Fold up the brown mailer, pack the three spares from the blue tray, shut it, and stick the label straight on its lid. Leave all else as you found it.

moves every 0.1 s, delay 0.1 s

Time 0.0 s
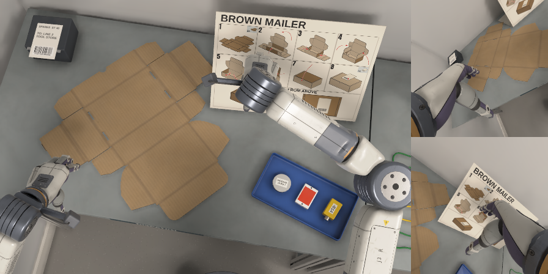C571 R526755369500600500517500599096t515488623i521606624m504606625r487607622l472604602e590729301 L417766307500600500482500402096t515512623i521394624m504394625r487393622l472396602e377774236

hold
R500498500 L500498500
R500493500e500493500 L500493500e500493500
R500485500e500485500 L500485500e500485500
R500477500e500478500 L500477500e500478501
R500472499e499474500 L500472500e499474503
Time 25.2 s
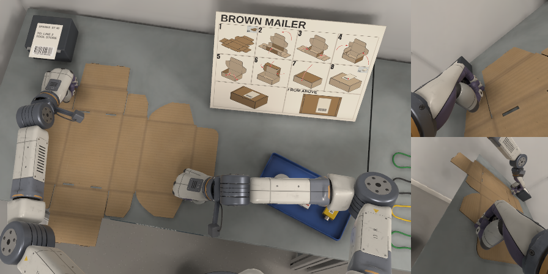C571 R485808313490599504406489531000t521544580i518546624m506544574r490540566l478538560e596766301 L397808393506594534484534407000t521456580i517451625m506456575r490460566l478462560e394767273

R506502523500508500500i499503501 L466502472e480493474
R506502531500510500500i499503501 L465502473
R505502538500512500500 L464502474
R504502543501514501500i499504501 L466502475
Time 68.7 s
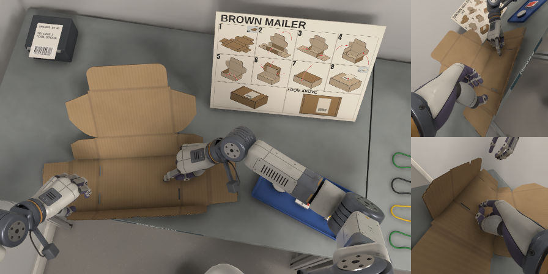C571 R486811329485599499402485491000t532578594i529610621m505540564r490538559l478537555e583760288 L420781303509599511438514423033t522474625i521424626m504428626r488429622l472427609e370707211

Lt549459480i504448488m500454500r498466500l496487499
Lt540444464i505442476m500437488r496449492l491468491
Lt506440456m501444479r496443476l491463484
Lt488458467i502483486m501464477r498466481l494470482
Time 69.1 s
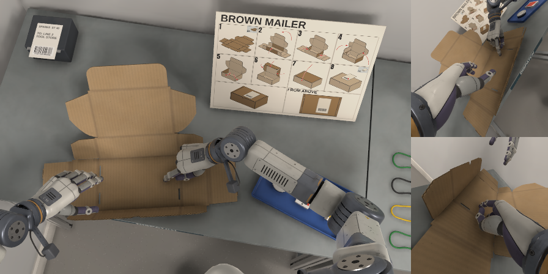C571 R486811329485599499402485491000t532578594i529610621m505540564r490538559l478537555e583760288 L420781303509599511438514423038t571417590i526364606m504364617r484375614l464397601e370707211

Lt491483486i500495494m501489492r499485489
Lt495497499i501500499m500503502r499494495l498492493
Lt495505508i502507506m500544521r500513509l499501500
Lt490513515i503515511m500592502r504568516l504534516
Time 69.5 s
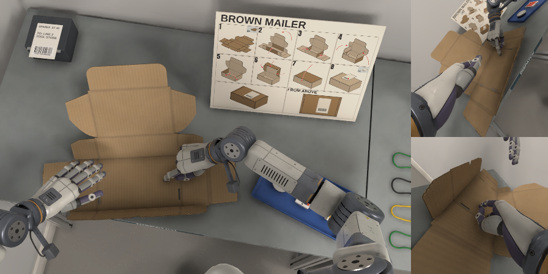C571 R486811329485599499402485491000t532578594i529610621m505540564r490538559l478537555e583760288 L420781303509599511438514423012t556402581i527369610m504381624r483370610l461383591e370707211

Lt482519515i502520512m501596457r507600483l513574501
Ri499478505 Lt480514508i501517509m501558440r506579448l515574467
Lt486510504i500509503r503532443l506543452
Lt492503500i500502500l505508468
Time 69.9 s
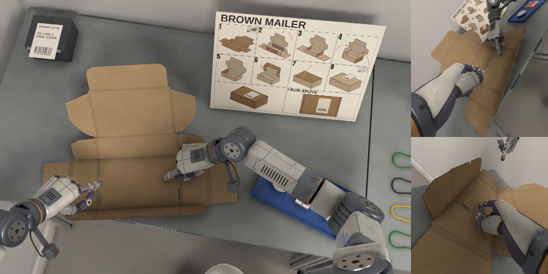C571 R486811329485599499402485491000t532578594i529610621m505540564r490538559l478537555e583760288 L420781303509599511438514423000t535418593i528392623m505461570r490464569l475464567e370707211

Lt497502501i501498498m500499494l504499491
L500501502500501500500t499502501i501497498l502499496
L498502510499510501500i501497498l501500497
L497503521499522501500i500497498l500500498
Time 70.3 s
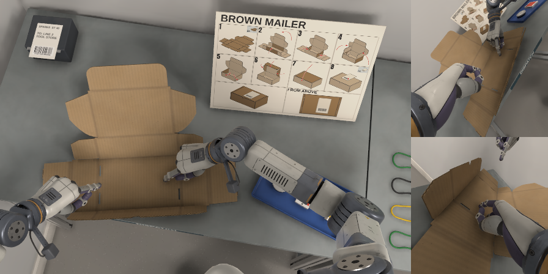C571 R486811329485599499402485491000t532578594i529610621m505540564r490538559l478537555e583760288 L419781304509599510434513426000t533421595i528394624m505460564r490463559l478463555e370708212

L497503529499529501500i500496497l500500499
R504510499 L498503531500532500500i500496497
R505494498i498479505 L498502531500532501500i501496497
R505473498 L498503530500532501500i501496497
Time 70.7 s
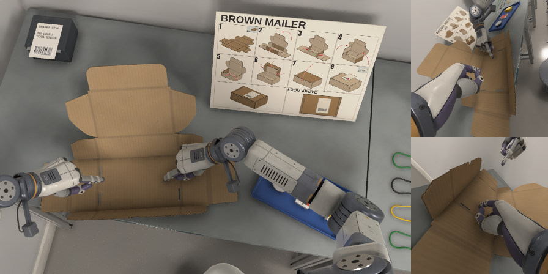C571 R486810329486599498401486491000t532578594i529605623m505540564r490538559l478537555e583760289 L418782315511599506410513459000t533422595i528394624m505460564r490463559l478463555e374717229

R503454500i498483503 L498511528499529502500i501496497
R502445500i501507498 L498522524499526502500e524513552
R510451492500501503500i501514497 L498536516499518501500e524515541
R522463481499501508500i501516496 L499547507500509501500i500496497e521518525
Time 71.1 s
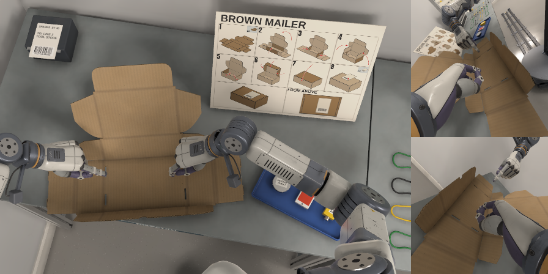C571 R488791328488599499401488491000t532578595i528598624m505540564r490538559l478537555e588756292 L418790325511599501401511493000t533422595i528394624m505460564r490463559l478463555e383723249

R534482470499502513500i501511497 L500550500i500496497
R541498464499503516500i501507498 L500544499
R544509461498503517500 L500533499i501496497
R544511462498503518500e554483442 L500523500500500500500i501496497
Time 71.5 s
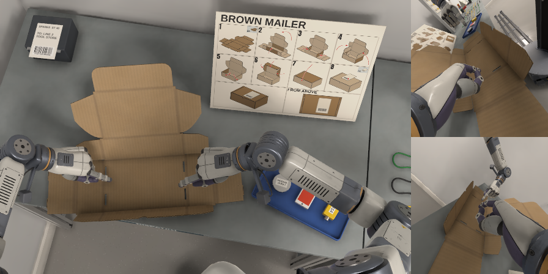C571 R502787315468595499405468495000t532578595i529610621m505540564r490538559l478537555e609753276 L418807325511599500401511495000t533422595i528394624m505460564r490463559l478463555e390731254

R544511462498503518500e547480440 L499517501i501496497
R542512463499503518500 L500516500i500496497
R530509475499503512500 L500515499i499497498
R514505490 Li499499498
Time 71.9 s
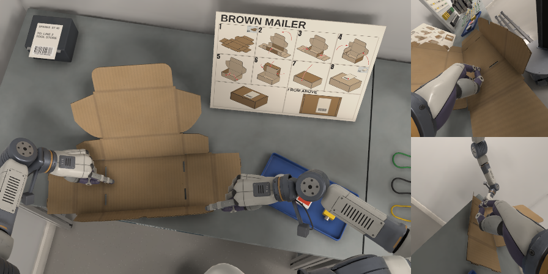C571 R517791300447585500415447499000t532578595i529610621m505540564r490538559l478537555e624746254 L417811325514599501401514495000t533422595i528389622m505460564r490463559l478463555e393733256

R503502501500500501500 L501512500i500500498
Li499507500
Li499504500
Li498508502
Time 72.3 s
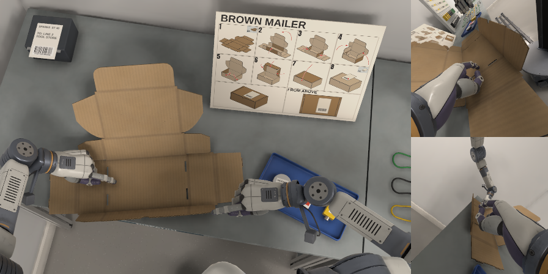C571 R518791300447585499415447499000t532578595i529610621m505540564r490538559l478537555e624745253 L418812325514599500401514495000t533422595i529385617m505460564r490463559l478463555e393734256

Li499507503
Li499508503
Li499508504
R500500500 Li499509504
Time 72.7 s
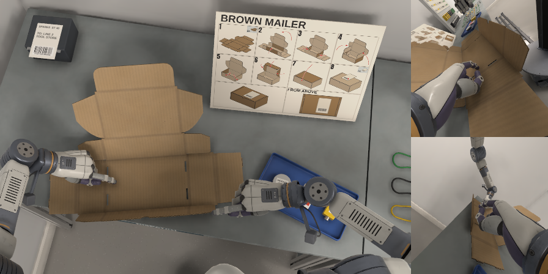C571 R518791300447585499415447499000t532578595i529610621m505540564r490538559l478537555e624745253 L418812325514599500401514495000t533422595i530385617m505460564r490463559l478463555e394734256

Li498509505
Li498510505
Li498510505
Li499511505
R501507502
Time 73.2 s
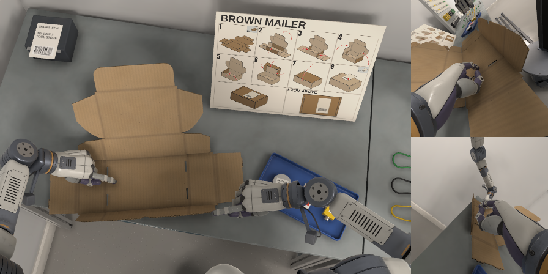C571 R518791300447585499415447499000t532578595i529610621m505540564r490538559l478537555e624745253 L418812325514599500401514495000t533422595i529386619m505460564r490463559l478463555e393734256

R504523502
R505537502499499500500 Li498512504
R502543501 Li498513504
R493541501500499500500
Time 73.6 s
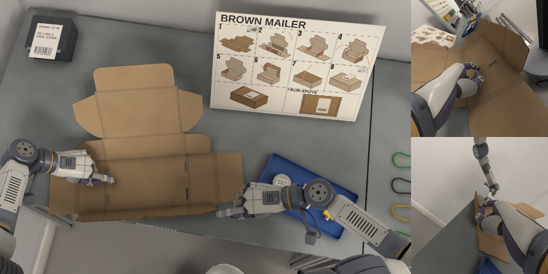C571 R519803300447585498415447498000t532578595i529610621m505540564r490538559l478537555e619750250 L418812325515599500401515495000t533422595i529387620m505460564r490463559l478463555e393734256

R481535501
R476523506
R486506517 Li498513505
R496493528
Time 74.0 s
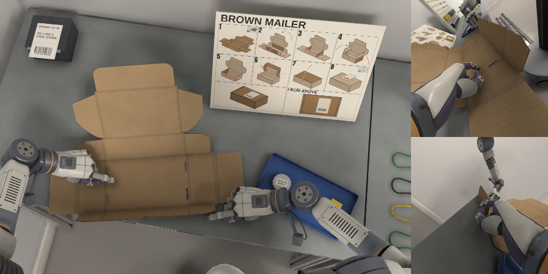C571 R512812302447585498415447498000t532578595i529610621m505540564r490538559l478537555e611757252 L418812325515599500401515495000t533422595i529387620m505460564r490463559l478463555e393734256

R497487533
R489488532e492502527 Li497515505
R480489528i499500500 Li497515505
R473492522 Li497516505
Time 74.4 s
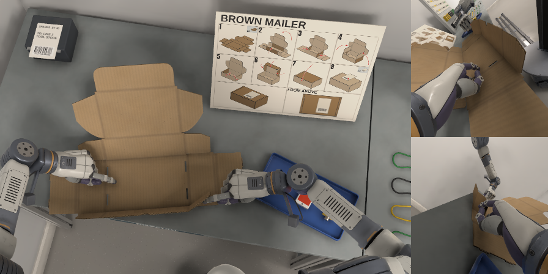C571 R508807315447585498415447497000t532578595i530608622m505540564r490538559l478537555e608758262 L418811325515599500401515495000t533422595i529388621m505460564r490463559l478463555e393734256

R467494513500500500500 Li498516505
R465498503i498502500
R466501493 Li498517505
R469505485i499502499
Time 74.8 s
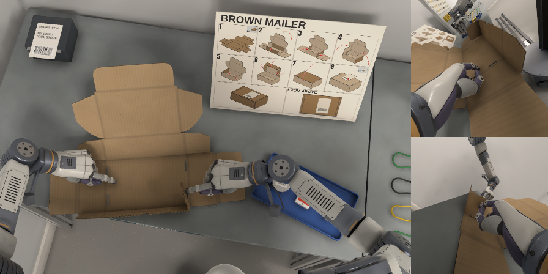C571 R495806315447585498415447497000t532578595i528610622m505540564r490538559l478537555e600762267 L418811326515599500401515495000t533422595i529388621m505460564r490463559l478463555e393734256

R473509479i500503499 Li497517505
R480513478i501502499
R487512481 Li497518505
R496507492i501501499
